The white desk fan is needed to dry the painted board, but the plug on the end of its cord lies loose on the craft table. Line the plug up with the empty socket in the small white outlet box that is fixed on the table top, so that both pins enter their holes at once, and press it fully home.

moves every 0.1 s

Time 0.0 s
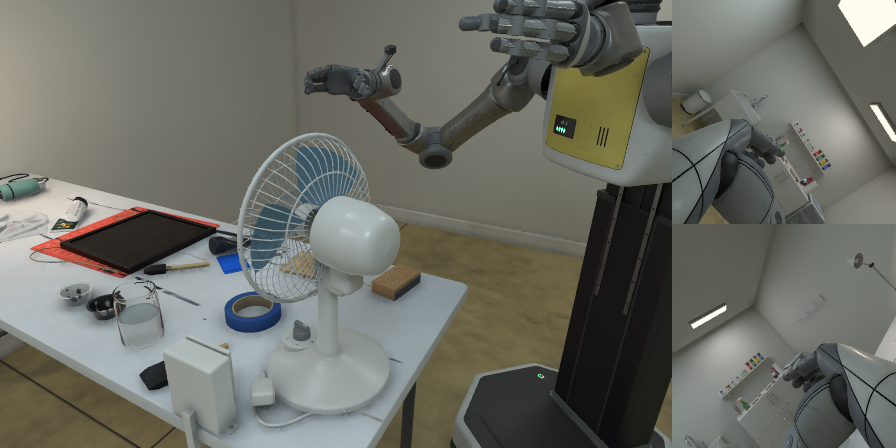C523 R501529506495509401402481503104t509490633i525612635m507613635r489613631e576586601 L542499393400492498498500600104t509510633i525388635m506387635r489387631e630454368

R501499500 L501499500
hold
Lr499511501
Lr499545493
Li501500500r500562468
Lr501550444
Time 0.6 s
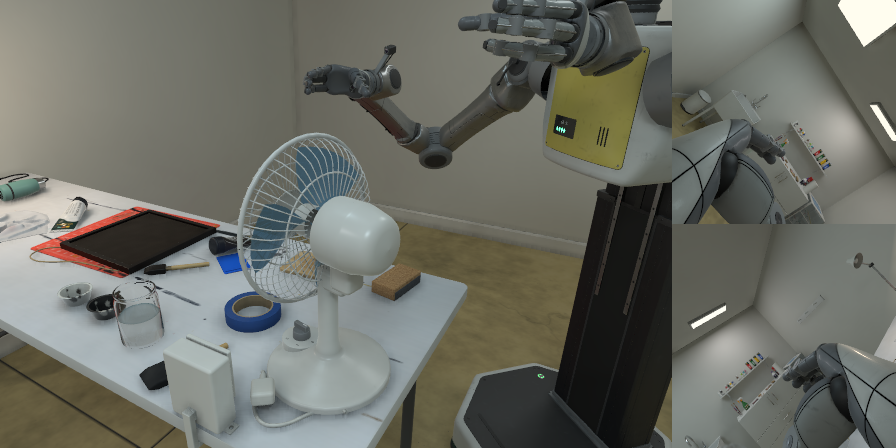C523 R501529506495509401402481503104t509490633i525612635m507613635r489613631e576586601 L542499393400492498498500600104t509510633i525388635m506387635r487446609e630454368

Lr502521452
hold
Lr500500493
Lt500498501i500501500
L502501498506501500500t501494501i500504501m500504500
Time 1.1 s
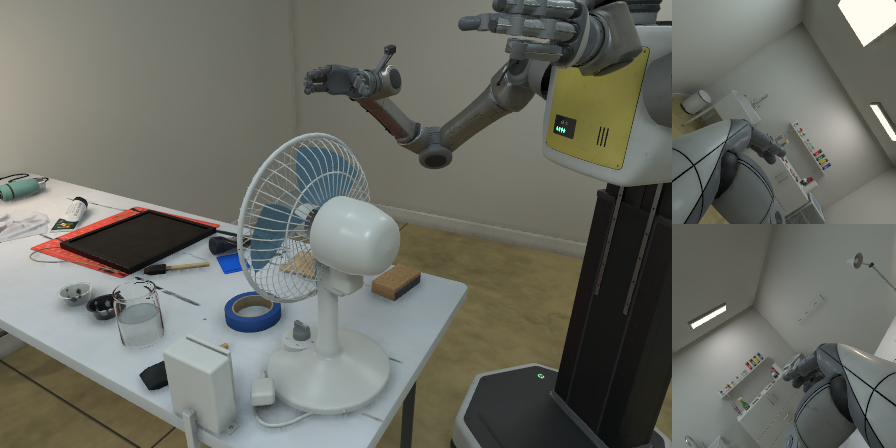C523 R501529506495509401402481503104t509490633i525612635m507613635r489613631e576586601 L542499393400493498498499600104t509509633i526389635m506388635r489457572e630454368

L503502495514503498500t501491501i500507501m500507500
L504504491522504497500t502491500i500509500m500510500
L505506489528505496500i500510500m500510500
L506508489531505495500i500510499m500510500
L506509489532505495500t501497499i500510500m500510500
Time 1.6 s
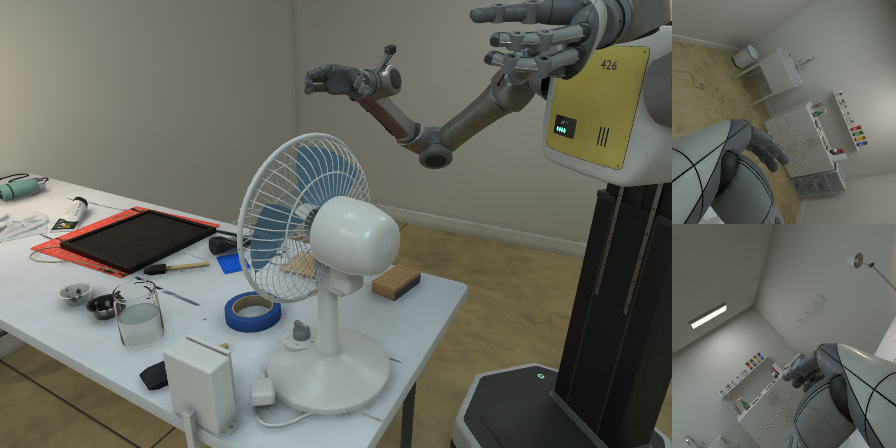C523 R501529506495509401402481503104t509490633i525612635m507613635r489613631e576586601 L544503389400499503503454589078t511498634i526405635m506403635r489457572e645462356

L506511488532505495500t501493500i500510500m500511500
L506513487532504496500t502491500i500505500m500505500
L507516487532504496500t502490500i500504500m500505500
L507518487532503495500t500494500i500504500m500504500r500500499
L508522486532503495500t501478498i499513499m500514498r500500497
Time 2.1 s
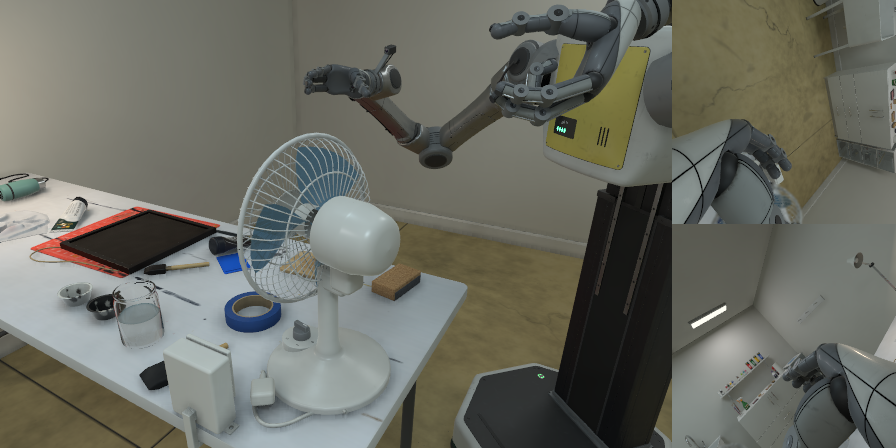C523 R501529506495509401402481503104t509490633i525612635m507613635r489613631e576586601 L547511382400503509501412548055t513486634i526415636m506414635r489457571e662480344

L508526486532502496500t500499500i500499500m501500500r501500500
L508530486532501497500t499504500i500496500m500496500r500500501
L508534486533501497500
L506539486533501497500e523523498
L504544486532500498500e517516500
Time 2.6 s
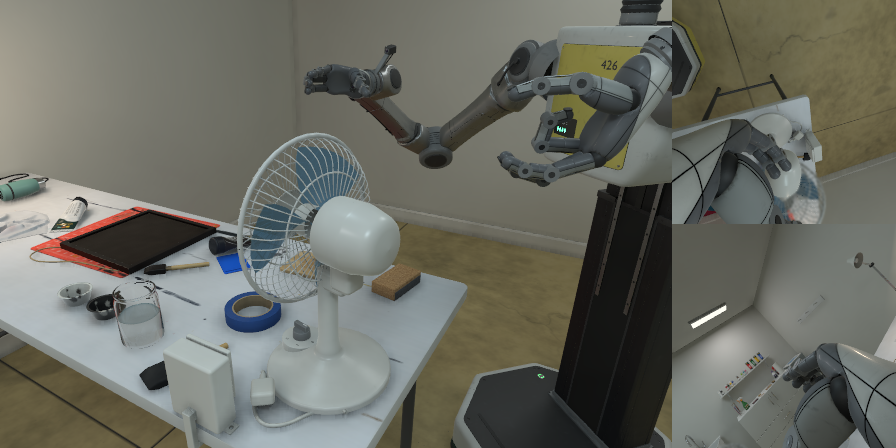C523 R501529506495509401402481503104t509490633i525612635m507613635r489613631e576586601 L549527376401503512497400496055t513485634i525414635m507413635r489457571e676497340

L501546488530499498500e510516498
L498544491527498499500e503515496
L496543492524498500500
L494540493520498500500
L493537494518498499500
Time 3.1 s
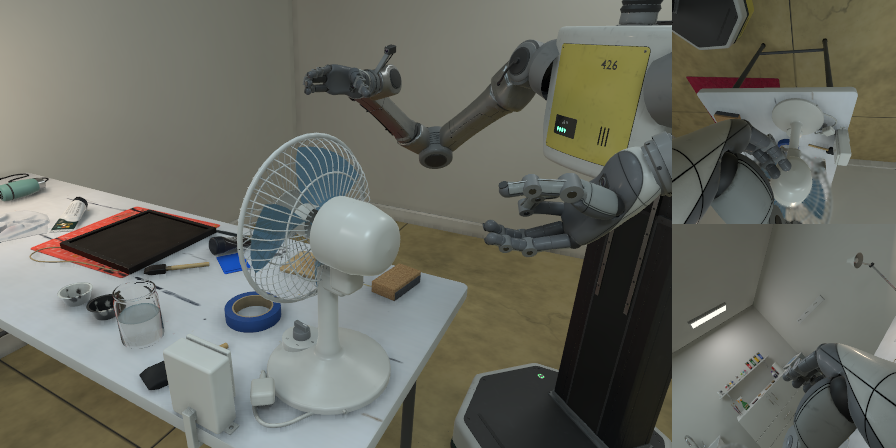C523 R501529506495509401402481503104t509490633i525612635m507613635r489613631e576586601 L546551370400500508496415447056t513485634i525414635m507413635r489457571e677506338

L491536496517498499500
L486542499520498499500
L480547501522498499500
L474548504523498498500
L471547506522498497500
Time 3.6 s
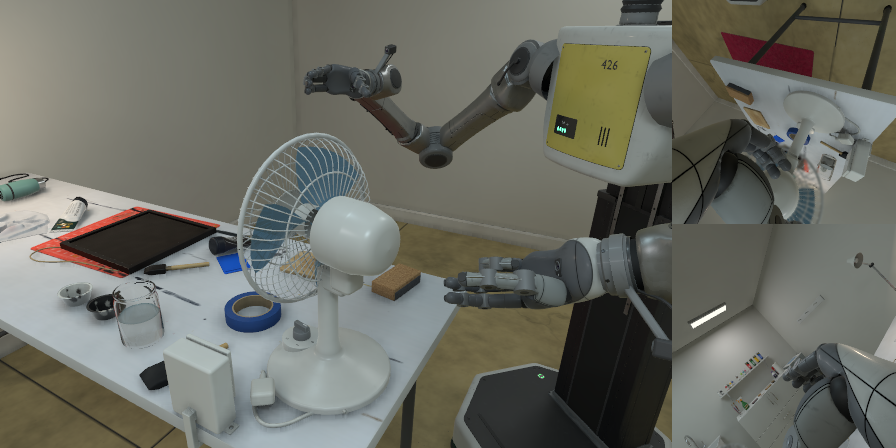C523 R501529506495509401402481503104t509490633i525612635m507613635r489613631e576586601 L536574369400500504497442419056t513485634i525414635m507413635r489457571e670538336

L469545507521498496500
L467542508521498495500
R502499501 L464540509521497495500
L463538510520497495500
L462536511520496494500
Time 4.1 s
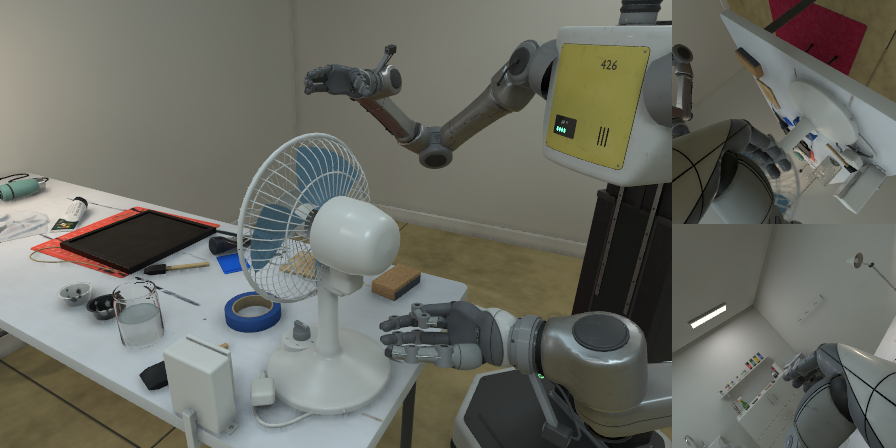C523 R501529506495509401402481503104t509490633i525612635m507613635r489613631e576586601 L516596373400507500498477403056t513485634i525414635m507413635r489457571e652567343

L460534511520496493500
L458533511520496493500
L458531511519496493500
L458529512519495493500
L459526512518495493500
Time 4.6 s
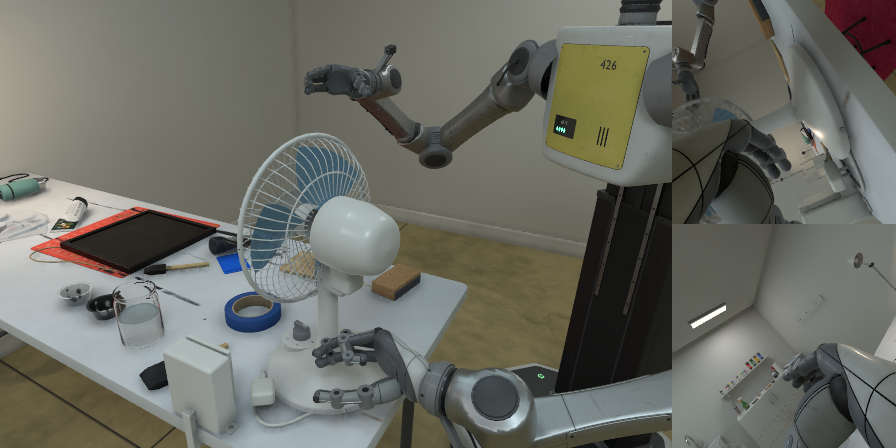C523 R501529506495509401402481503104t509490633i525612635m507613635r489613631e576586601 L494614378402520498504513401056t513485634i525414635m507413635r489457571e629583356

L466521510515495493500
L475515507511496495500
L488508504
L497502502501499499500
hold
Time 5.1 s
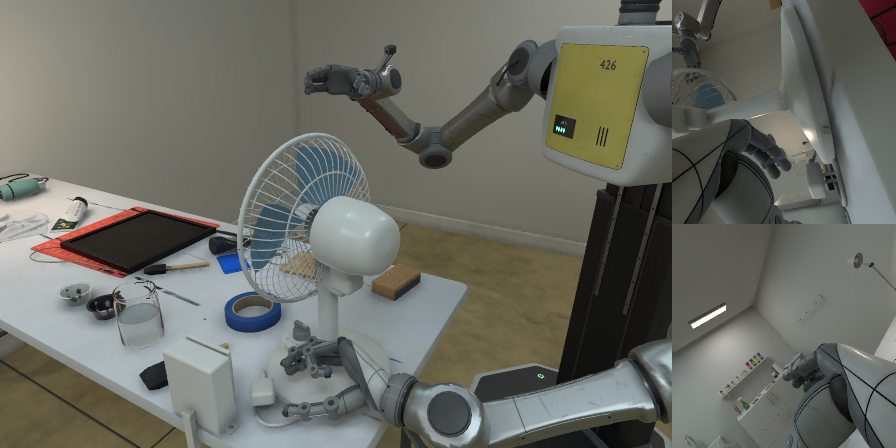C523 R501529506495509401402481503104t509490633i525612635m507613635r489613631e576586601 L484620381403526497510525404056t513485634i525414635m507413635r489457571e617587365

hold
hold
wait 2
L502498499
hold
hold
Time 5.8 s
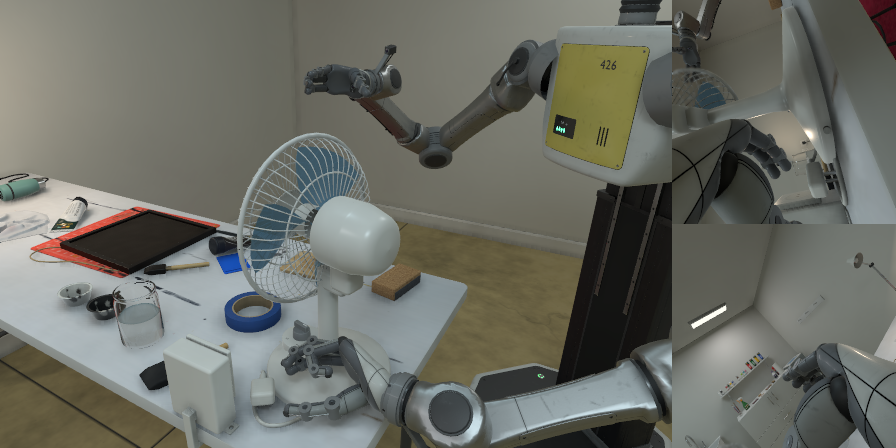C523 R501529506495509401402481503104t509490633i525612635m507613635r489613631e576586601 L485620381403526497510525404056t513485634i525414635m507413635r489457571e617586365

hold
L497504507t500497500i500502500m500503500
L493510513499500500500t501491500i500504500r500500499
L491512514498500500500t500498500i500501500m500501500r501500500
L492511511498500500500t500496500i500502500m500502500
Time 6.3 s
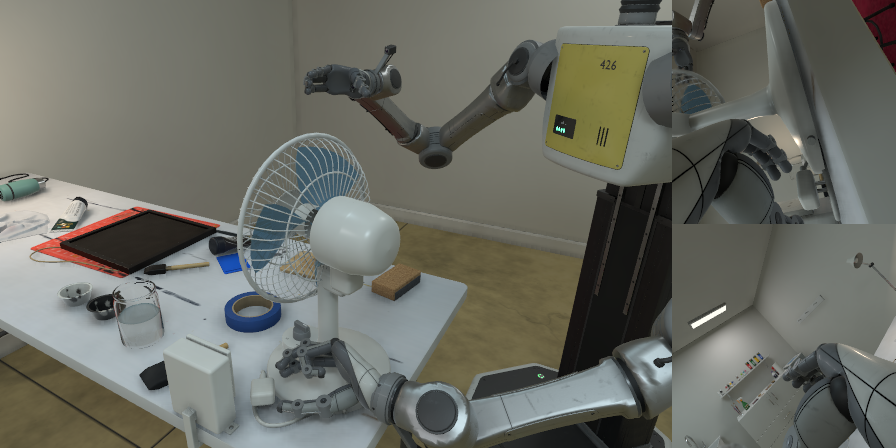C523 R501529506495509401402481503104t509490633i525612635m507613635r489613631e576586601 L481624385403526497510524403048t513481634i525416635m506416635r489457571e614588368

L494509509498499500500t500503500i500499500m500500501
L494507506
L494506505r499500500
L494505504500499500500
L496503503m500500499
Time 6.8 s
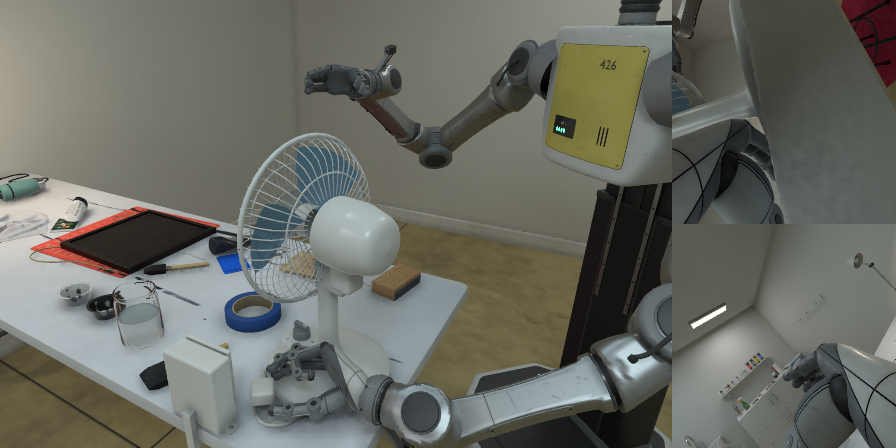C523 R501529506495509401402481503104t509490633i525612635m507613635r489613631e576586601 L478628388403526495511522403051t513483634i525416635m506416636r489457571e609590373

hold
L501499500i500501500
hold
Lt500498500m500501500
Lt501495500i500505500m500504500
hold
L500500500t501496500i500505500m500504500
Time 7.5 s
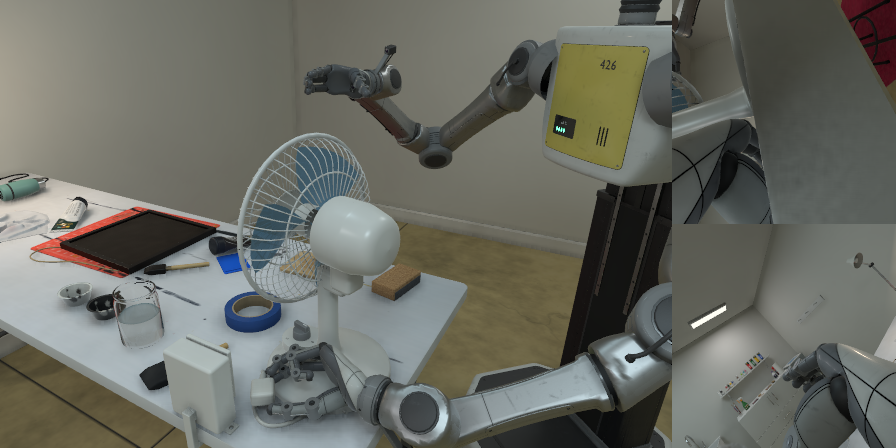C523 R501529506495509401402481503104t509490633i525612635m507613635r489613631e576586601 L477628388404526495511522403045t514480634i525419635m506418635r489457571e609590374

Lt501496500i500505500m500504500
L500500500500499500500i500505500m500499500
Lt500501500i500505500
Lt500496499i500502499m500503499
Lt501484497i499506498m500509498r500500498
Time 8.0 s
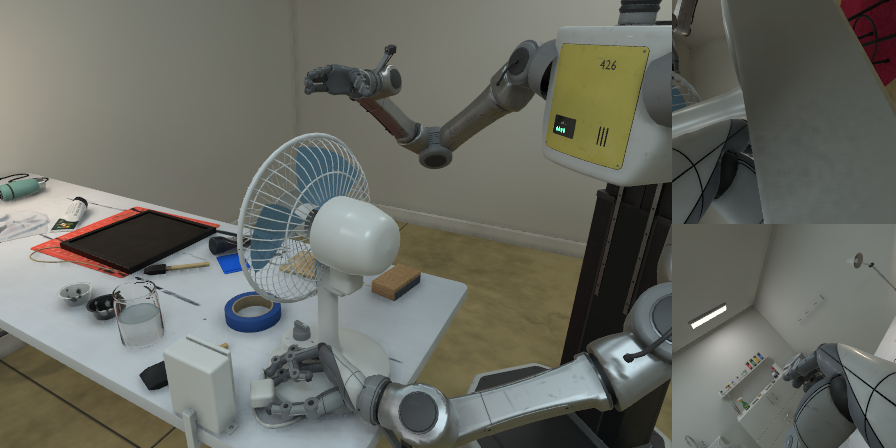C523 R501529506495509401402481503104t509490633i525612635m507613635r489613631e576586601 L477628388404526494512522403039t514477634i526425635m506420635r489457571e609590374

L501499500t502474493i499511497m500513497r500500497
Lt502472492i499513497m500512497r500500497
Lt502472492i498514497m500513496r500500497
Lt502473492r500500497
L501499501t502473492r500500497
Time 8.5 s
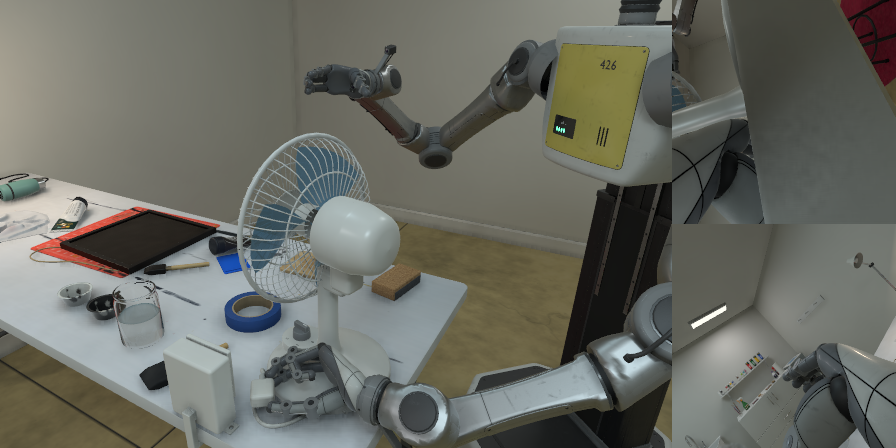C523 R501529506495509401402481503104t509490633i525612635m507613635r489613631e576586601 L477628388404526494512522403035t514475634i525425635m507422635r489457566e609590374

Lt502473492r500499497
Lt502473492i499514496r500499497
Lt502473492r500499497
Lt502473492
Lt502473492r500499498
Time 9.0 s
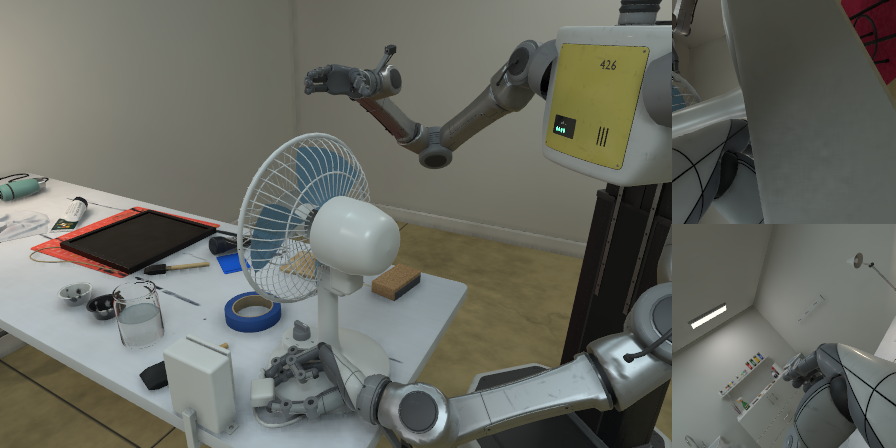C523 R501529506495509401402481503104t509490633i525612635m507613635r489613631e576586601 L477628388404526494512522403035t514475634i526426635m507422635r489455562e609590374

L501496501498502500500t502473492
L501492503495506501500t502473492r500498499
L500487504492510502500t502473492
L499485504489512503500t502473492
L498486505487513503500t502472492
